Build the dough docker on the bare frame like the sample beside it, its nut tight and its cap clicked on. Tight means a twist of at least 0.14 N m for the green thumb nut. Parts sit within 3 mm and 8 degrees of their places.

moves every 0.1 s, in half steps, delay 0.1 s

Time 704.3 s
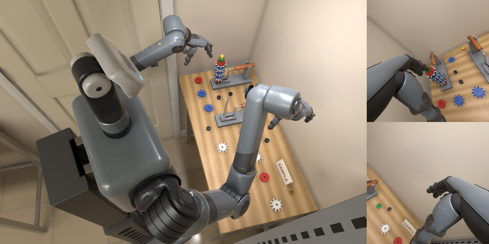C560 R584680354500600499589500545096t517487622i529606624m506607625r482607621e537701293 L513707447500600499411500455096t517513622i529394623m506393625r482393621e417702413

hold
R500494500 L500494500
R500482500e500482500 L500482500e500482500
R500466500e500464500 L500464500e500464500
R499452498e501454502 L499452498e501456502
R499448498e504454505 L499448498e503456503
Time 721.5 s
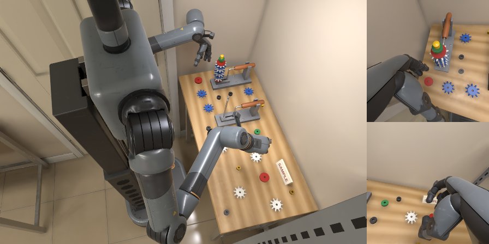C560 R569733352504596529599501483016t517523608i526568608m506544575r487540567e487686271 L519728463485587453449452428096t517513622i529394623m506393625r482393621e428695445

R474592458510522505500t500501500r500501500e444504503
R473596462513522507500e451506509
R476598470513522507500e456512520
R478598478511522507500e462518533
R484588488508518506500e474520538
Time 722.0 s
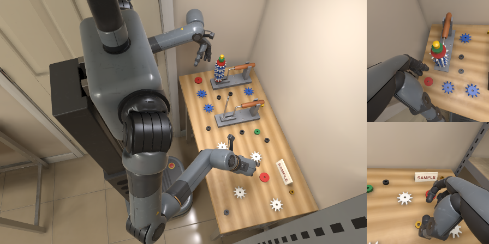C560 R562759342506592539593510464015t517524608i526568609m506544575r487540567e472688274 L519727462485587453449452428096t517513622i529394623m506393625r482393621e428695445

R492570501507512502500e486520536
R495544504503506501500
R499516503
hold
hold
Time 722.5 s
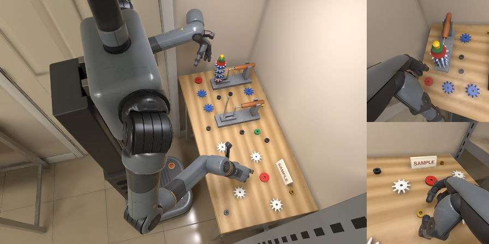C560 R560772342507591542589513457015t517524608i526568609m506544575r487541567e469692281 L519728463485587453449452428096t517513622i529394623m506393625r482393621e428695445

hold
hold
R505522509
R509544516
R506546513
R504536505
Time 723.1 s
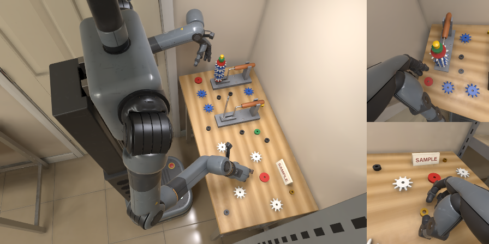C560 R561778344506591542590513457015t517524608i526568609m506544575r487541567e471694284 L519727463485587453449452428096t517513622i529394623m506393625r482393621e428695445

R500522500
R499510498t500503500i500498500
R499504498t500505500i500495500
R500504500
Ri500495500
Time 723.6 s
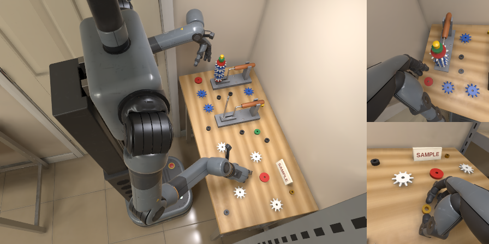C560 R561782344507591542590513457011t517527608i526565609m506544575r487541567e471695288 L519727462485587453449452428096t517513622i529394623m506393625r482393621e428695445

Ri500496501
Rt500501500i500496501
Rt500502500i500495501
R498500501t500499499i500499499
R498488501t500502498i500498498m500500499r500500499
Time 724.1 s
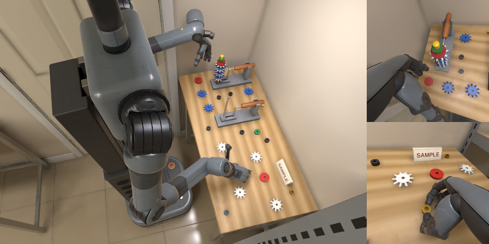C560 R562782344507591542590513457006t517529608i525560610m506544575r487541567e471695288 L519728463485587453449452428096t517513622i529394623m506393625r482393621e428695445

R498472501t501504497i500497497m500500497r500500497e499492484
R495450510t500503499i500498499e495490478
R488432523500502500500m500500497r500500497e488490483
R479418540m500500497r500500497e481494491
R473412553i500497499m500500497r500500497e480498502
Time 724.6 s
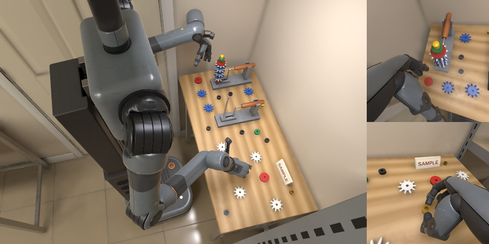C560 R560772347507591541589513457005t517530607i525560608m506544572r487541564e470693284 L519728462485587453449452428096t517513622i529394623m506393625r482393621e428695445

R471412560500502500500t501503499m500500497r500500497e481502512
R470414564t501504499i500496498m500500497r500500497e485506519
R470418564i500496498m500500497e488510527
R470420566t501505499i500495498m500500497r500501498e492512536
R472422570502502499500m500500497r500501498e497514545
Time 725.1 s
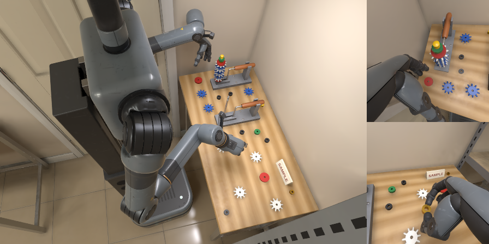C560 R551746365508591541589513456005t517530607i525559608m506544567r487541559e465694288 L519728463485587453449452428096t517513622i529394623m506393625r482393621e428695445

R473424574t501506498i499494497m500501498e504518551
R475428579500502500500t501505499i500494498m500501498r500501499e516520558
R478434584t501503499i500496498m500501499e548520554
R486446595t501502500i500497499m500500501r500500501e585518549
R495460596501500502500t501503499i500496498m500499502e600512552
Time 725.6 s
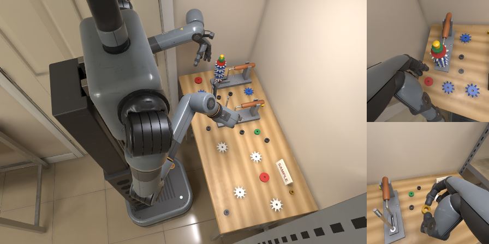C560 R545727386509591541588512454005t517530607i525559609m506545564r487542557e469699302 L519727463485587453449452428096t517513622i529394623m506393625r482393621e428695445

R504480578t501504499e587504548
R506494559t501505498i499495497e563500539
R503500530m500501499r500501499e532500521
Re511500507
Rt501502499i500497498
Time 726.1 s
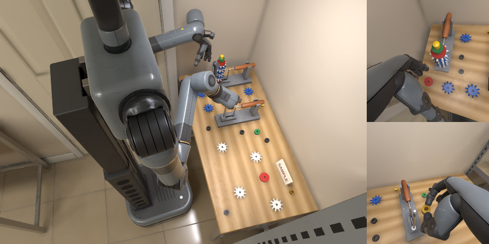C560 R546723402508591541588513454005t517530608i525559609m506545565r487542558e489701313 L519728463485587453450452428096t517513622i529394623m506393625r482393621e428695445

Rm500500501r500499501
Rm500499502r500499502
Rt501503499i500497499
hold
R500500500
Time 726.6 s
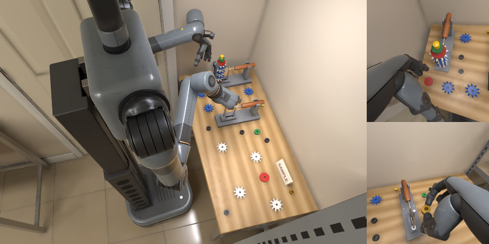C560 R546723402508591542588513454005t517530607i525559609m506544566r487542559e489701313 L519728463485587453449452428096t517513622i529394623m506393625r482393621e428695445

hold
R502500499
hold
hold
R505508523498500494500
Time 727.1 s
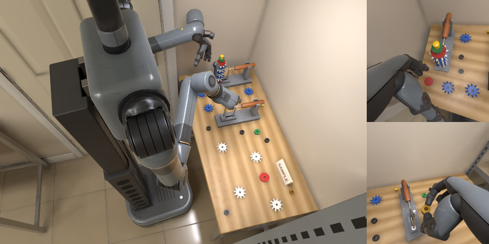C560 R546723402508591542588513454005t517530607i525559609m506544566r487542559e489701313 L519727463485587453449452428096t517513622i529394623m506393625r482393621e428695445

R511516541497500490500
R508514531
R504510511501500497500
R500510500m500500501r500500501
R499510496
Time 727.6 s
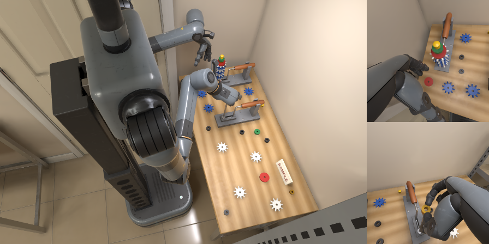C560 R548726408512591541588509454005t517530607i525559609m506544566r487542559e491700317 L519728463485587453449452428096t517513622i529394623m506393625r482393621e428695445

R499510496
R500518500e507498496
R501538502e525496488
R500558500e526496483
R501578497e511498488
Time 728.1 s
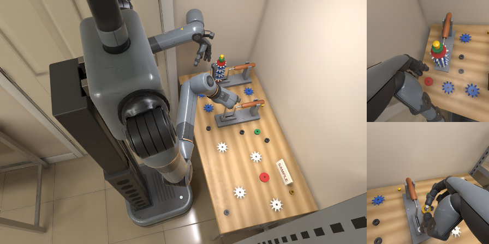C560 R548733408513590541588508454005t517530607i525559609m506544567r487542560e493700315 L519728463485587453449452428096t517513622i529394623m506393625r482393621e428695445

R499592498500500500500e501498496
R499598496e499500503
R499600498t501504499i500496498e500500506
R500600500t501505499m500500499r500500499e502500514
R500594500i499495497m500501498r500501498e502500518
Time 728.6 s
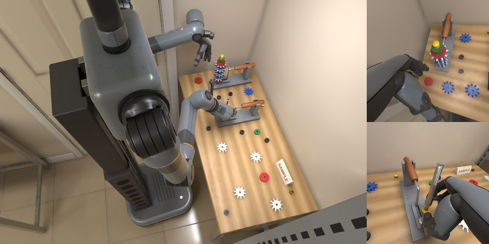C560 R548759408513591540588508454005t517530607i525559609m506544567r487542560e494700315 L519727462485587453449452428096t517513622i529394623m506393625r482393621e428695445

R499564498t501506498m500500497r500501497e501500516
R499534498t501504498m500500499r500500499e502498508
R499516498t501501499i500498499m500500501r500499501
R499506498t500499500i500501500m500500502
Rt500499500i500502500
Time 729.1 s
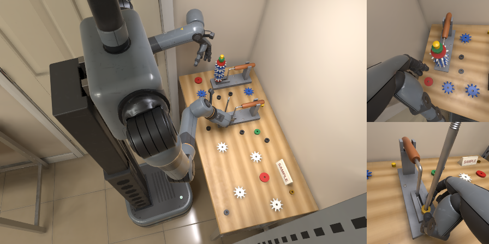C560 R548772407513590541588508454005t517530607i525559609m506544566r487542558e495700318 L519728463485587453449452428096t517513622i529394623m506393625r482393621e428695445

Rt500498500i500503500
Rt500497500i500503500
R500500500t500495500i501507500m500500501r500500502
Rt500497500m500499504r500499504
Rt500499500i500504500m500500506r500499505
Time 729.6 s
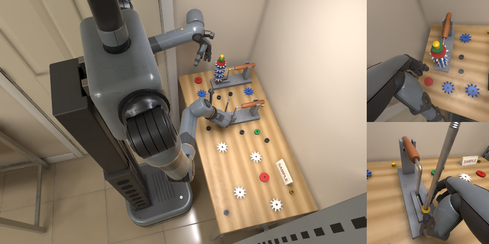C560 R548772407513591541588508454013t517525607i526565609m506544567r487542560e495700318 L519728463485587453449452428096t517513622i529394623m506393625r482393621e428695445

R498500501i500501500m500500506r500499505
R498498501
Rm500500502r500500502
R500500500m500500501r500500501
Rm500500501r500500501
hold
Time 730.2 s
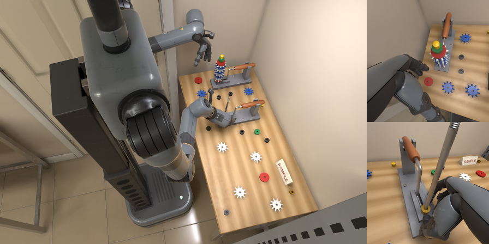C560 R548772407513591541588508454014t517525607i526567609m506544574r487540566e495700318 L519728463485587453449452428096t517513622i529394623m506393625r482393621e428695445

Lm500501500
Lm500515500r501508501
Lm500547486r503537497
Li500501500m500555466r505562472
Lm500542454r504555453
Lm500518465r501527452
hold
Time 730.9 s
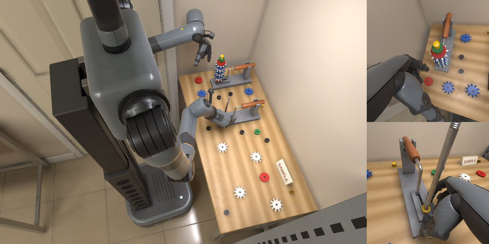C560 R548772407513590541588508454014t517525607i526567609m506544575r487540567e495700318 L519728463485587453449452428073t517513622i529395624m506451592r487454596e428695445

hold
Lr500500497
R496494489 L497506505502498499500t500495502i499510502m500500499
R491486465 L492520513505496494500t500489502i499516500r500500499
R498480442500498500500 L486540517507490487500i499515498
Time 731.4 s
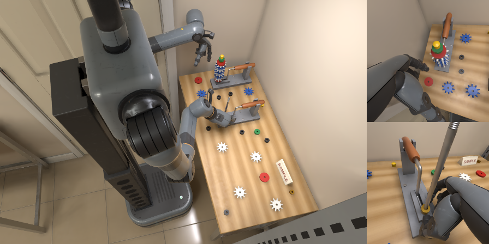C560 R548772407513590541588508454014t517525607i526567609m506544575r487540567e495700317 L519728463485587453450452428071t517513622i529395624m506456576r487460568e428695445

R516480424501492502500 L483560520511484482500t500490500i499511492
R536484415501488502500e515484409 L481572521514480479500t500491496
R553488414503484501500e529476411 L481578521516480476500t500489491i500504493
R566490416503482501500e532468416 L484582522517480476500t500491490i500504494
R569492419501484504500e533464425 L486582523516480476500t500496493i500503495
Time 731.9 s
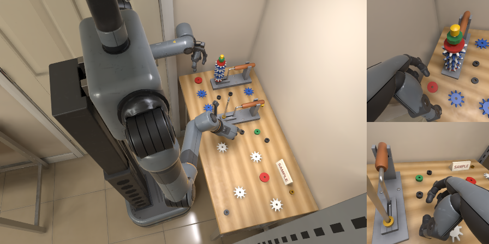C560 R553767387508590542592510461014t517525607i526567609m506544575r487540567e496697296 L515744469507592461454468417041t517494620i527417617m506456575r487460567e416694435

R570492421501484504500e535460432 L488580521515480474500t500497495i500501499
R571492421503482501500e536454436 L490580520515480474500t500495500i500505499m500500499r500500499e496502455
R570492417503482501500e538450440 L493576519514482479500t500499497i500500499m500501500r500500499e504502474
R566492418501484502500e536448447 L498564515512486484500t500497500i500504499m500500499e514506483
R563490426501486502500e533450458 L502544508508492487500t500493499i499507498m500500497r500500497e514506485
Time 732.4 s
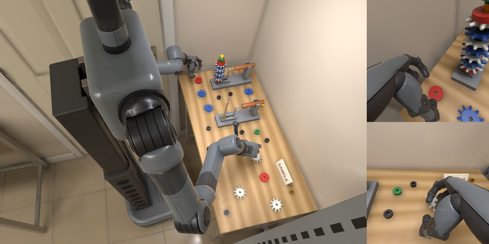C560 R572765364499590544597512477014t517525607i526567609m506544575r487540567e506685277 L514766476532592477466489407031t517486613i527422612m506456574r487460566e414694423

R552492438501488502500e528458468 Lt500501499i500498500m500500501r500500501e508504491
R533494458501492502500e519472479 L501504502m500500501
R513498481e508488491 L498500501500498500500m500500502r500500502
Re500498500 Li500498500
hold
